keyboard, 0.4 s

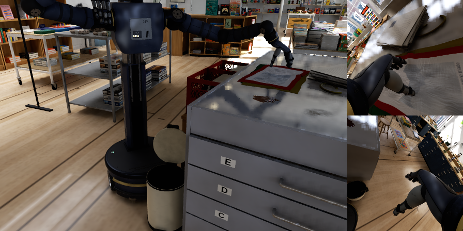R -297 89 1200, 0 100 0, 39 0 -92, 96, tips 15 -12 123, 21 106 124, 4 106 125, -13 107 122, -28 104 102. L 597 324 1404, 1 100 0, -100 1 8, 84, tips 13 3 125, 25 -97 127, 3 -96 128, -14 -94 125, -31 -93 108. Camera 1310, 1 42 91, 100 -1 0

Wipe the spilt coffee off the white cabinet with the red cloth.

L> a2 f9 w2 z12 thumb 1 -1 0 index -2 -4 -2 middle 0 -5 -2 ring 0 -2 -1 little 2 -5 -3
